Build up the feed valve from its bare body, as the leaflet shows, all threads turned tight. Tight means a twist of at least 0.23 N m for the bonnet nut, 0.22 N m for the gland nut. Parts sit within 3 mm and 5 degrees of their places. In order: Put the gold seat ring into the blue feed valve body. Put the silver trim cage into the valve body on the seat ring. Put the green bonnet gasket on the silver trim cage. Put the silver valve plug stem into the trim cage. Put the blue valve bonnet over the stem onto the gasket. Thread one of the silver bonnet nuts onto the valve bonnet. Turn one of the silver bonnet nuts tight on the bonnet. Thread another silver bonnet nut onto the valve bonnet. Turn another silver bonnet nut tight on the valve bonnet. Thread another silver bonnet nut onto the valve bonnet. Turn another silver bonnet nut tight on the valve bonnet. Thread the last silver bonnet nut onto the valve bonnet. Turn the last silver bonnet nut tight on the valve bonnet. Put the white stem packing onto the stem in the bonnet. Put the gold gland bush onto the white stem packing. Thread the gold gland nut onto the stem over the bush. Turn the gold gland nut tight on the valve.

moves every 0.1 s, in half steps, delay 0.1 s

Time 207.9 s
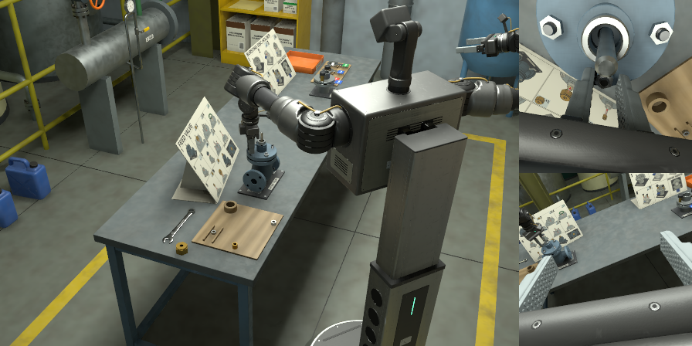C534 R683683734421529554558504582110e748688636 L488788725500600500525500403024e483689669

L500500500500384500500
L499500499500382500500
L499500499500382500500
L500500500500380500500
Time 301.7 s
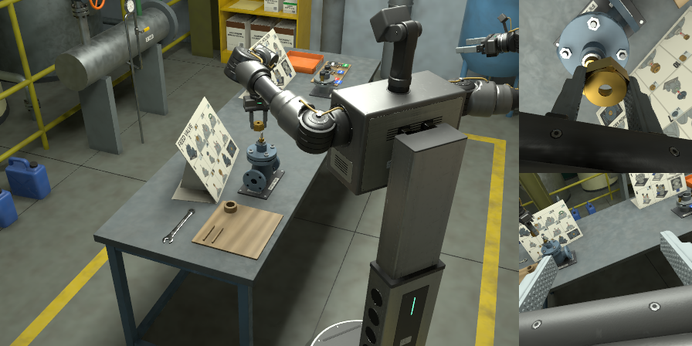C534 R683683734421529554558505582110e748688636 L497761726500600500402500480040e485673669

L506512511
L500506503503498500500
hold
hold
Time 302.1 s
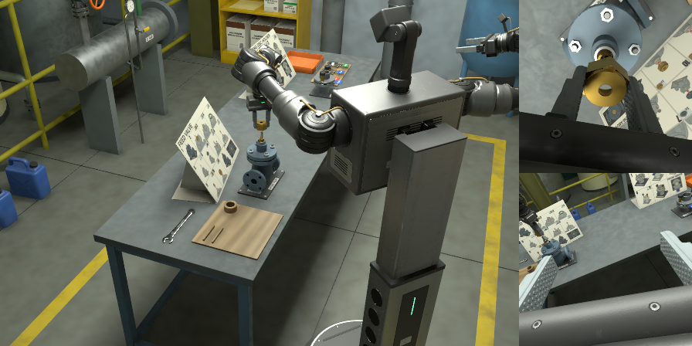C534 R683683734421529554558505582110e748688636 L499763730500600500403500477040e489676671

hold
L501512499
L500526497
L500530497
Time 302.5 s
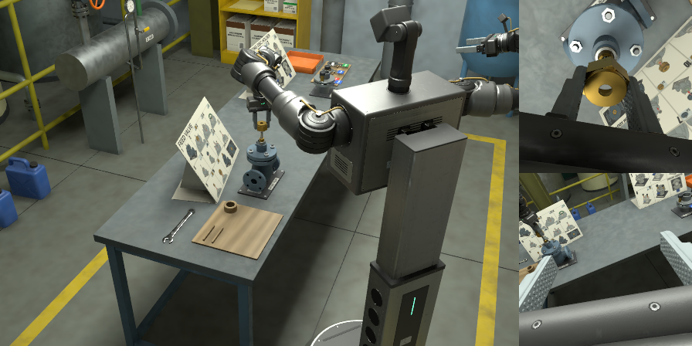C534 R683683734421529554558505582110e748688636 L499765730500600501403500477040e488676671

L499526499
L500528500
L501534499
L500530500
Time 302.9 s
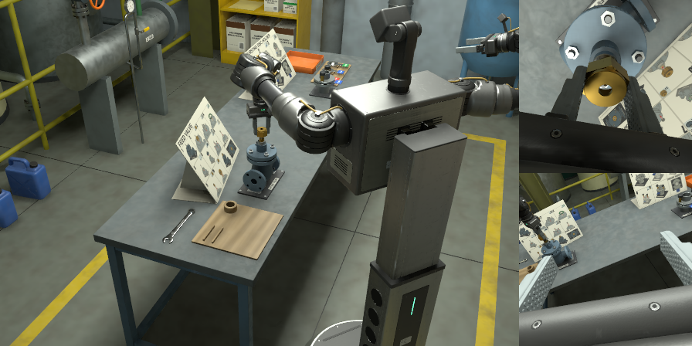C534 R683683734421529554558504582110e748688636 L499771729500600500403500477040e488681672

L500524500
L500520500
L500518500
hold
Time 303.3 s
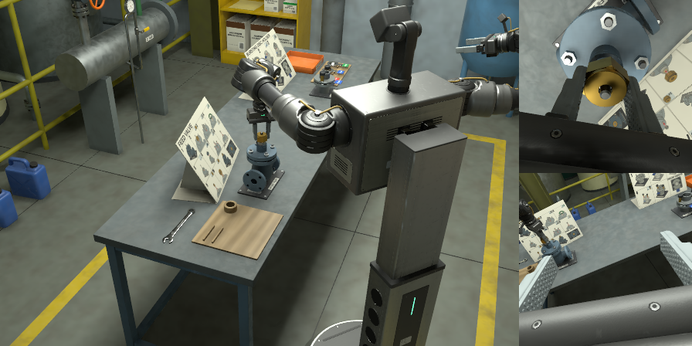C534 R683683734421529554558505582110e748688636 L499777730500600500403500477040e488685673

hold
hold
L499498499499536501500e506484502
L499498499499574501500
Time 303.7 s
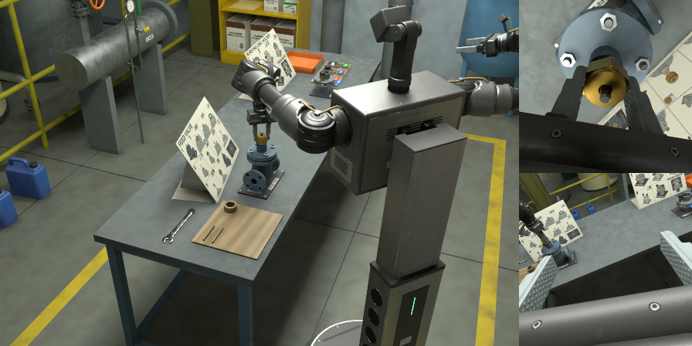C534 R683683734421529554558505582110e748688636 L499778730500600500402500479040e488686673

L499498499499600501500
L499498499499610501500
L499498499499616501500e506492502
L499498499499618501500e501504501
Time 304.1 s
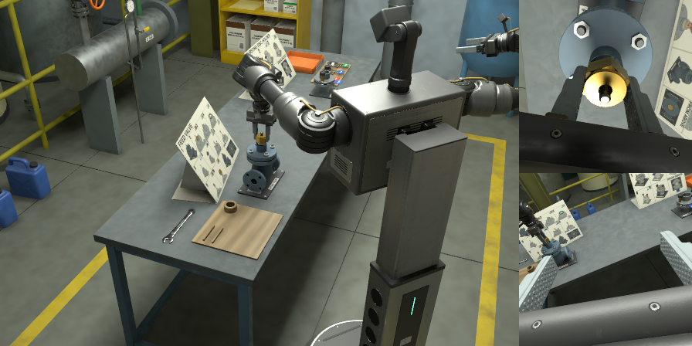C534 R683683734421529554558505582110e748688636 L499778730500600500414500550040e490681673

L499498499499618501500
L499498499499620501500e506494502
L499498499499618501500e501502501
L499498499499616501500
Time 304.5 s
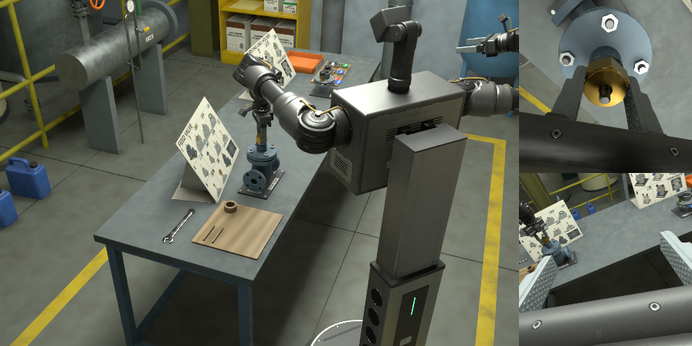C534 R683683734421529554558505582110e748688636 L499778730500600500483500598040e490681673

L499498499499618501500e506496502
L499498499499618501500e501502501
L499498499499618501500e501502501
L499498499499620501500e500498500
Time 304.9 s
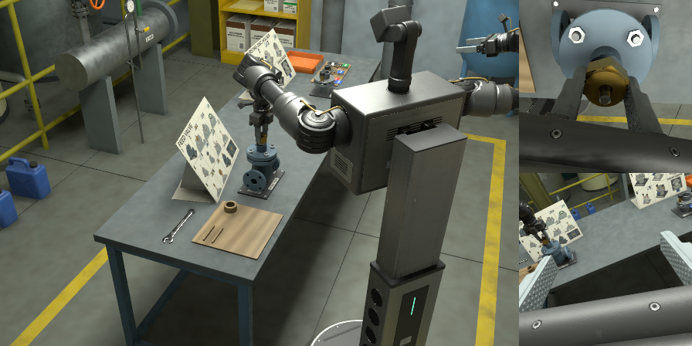C534 R683683734421529554558505582110e748688636 L499778730500600500563500578040e490681673

L499498499499618501500e500500500
L499498499499620501500e500500500
L499498499500618500500
L499498499500618500500e504492501
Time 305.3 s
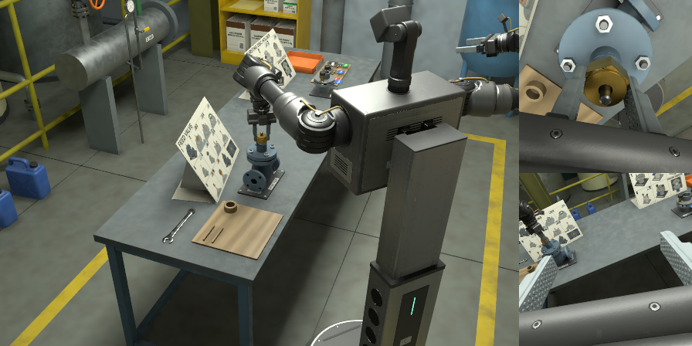C534 R683683734421529554558505582110e748688636 L499778730500600500600500503040e490682673

L499498499500618500500e500500500
L499498499500618500500e496506499
L499498499500620500500e501502501
L499498499500614500500e500498500
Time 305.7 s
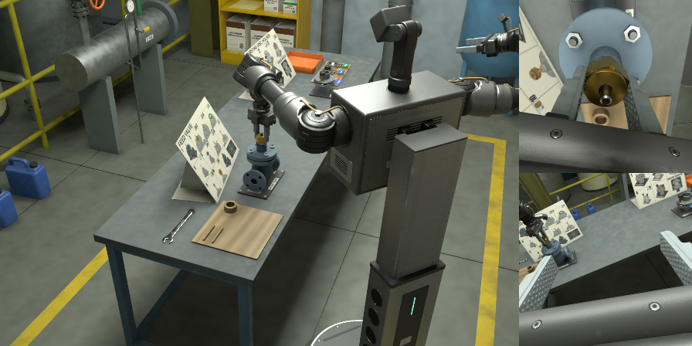C534 R683683734421529554558505582110e748688636 L499778730500600500567500425040e490681673

L499498499500604500500e499498499
L499498499500590500500
L499498499500554500500
L499496499500520500500
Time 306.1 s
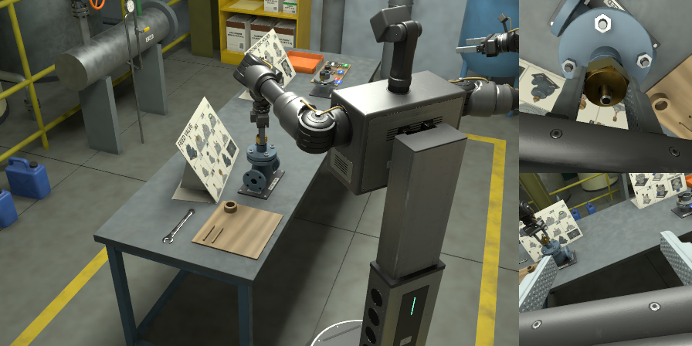C534 R683683734421529554558505582110e748689636 L499778730500600500503500400040e491681673

hold
hold
L499498499500500500514
hold
hold
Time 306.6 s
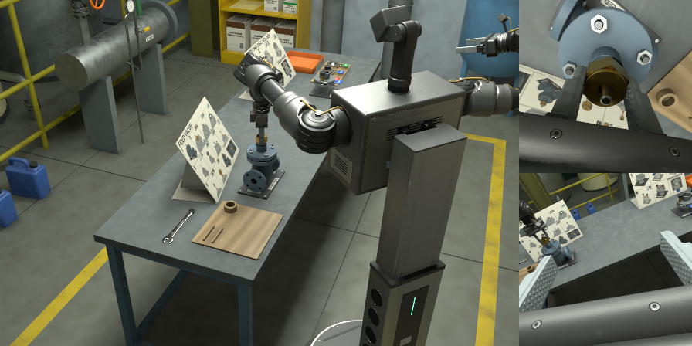C534 R683683734421529554558505582110e748688636 L499778730500600500499500400040e491680674

hold
hold
hold
L501500499500474500500
